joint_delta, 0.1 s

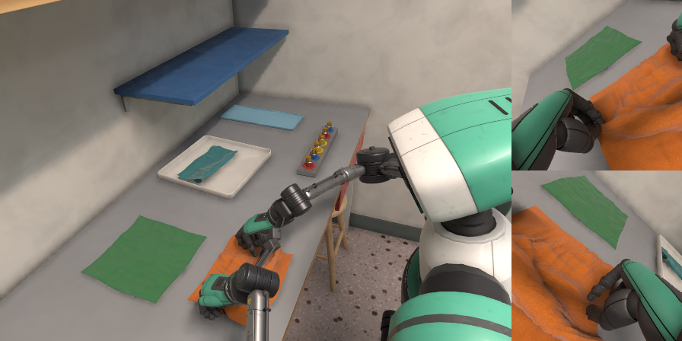R joints 70 46 -65 122 36 -85 66, 516 -103 16, -1 1 -100, 100 2 -1, 23, tips 15 33 124, 21 53 126, 4 89 125, -13 60 122, -28 64 109. L joints 70 50 -64 125 38 -78 67, 515 91 35, 4 -11 -99, -100 8 -5, 0, tips 15 -52 119, 22 -59 125, 4 -56 125, -12 -52 122, -28 -54 109. Torso joints 151. Base. Camera 213 526 760, 35 -75 -56, -92 -40 -5

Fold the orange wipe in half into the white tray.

R498500498499501501499477t505532484i498482490m500489498r500505500l500503500 Lt508466474i497529485m501514493r500500500l500499500 B500500500
